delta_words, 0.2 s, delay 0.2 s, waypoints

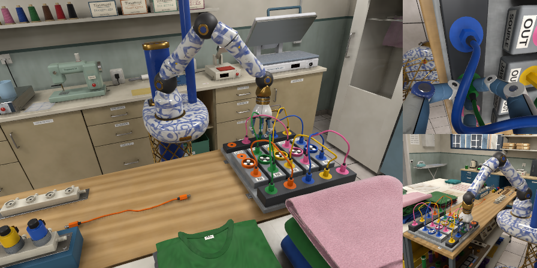R 234 552 951, -6 98 -20, -27 -21 -94, 9, tips 0 -12 142, 11 7 142, -11 6 142. Base. Camera 612, -3 48 88, 100 7 0

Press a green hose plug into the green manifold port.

R right 0 tipleft 1 open 17t500525482i467481471m533481470 B500500500
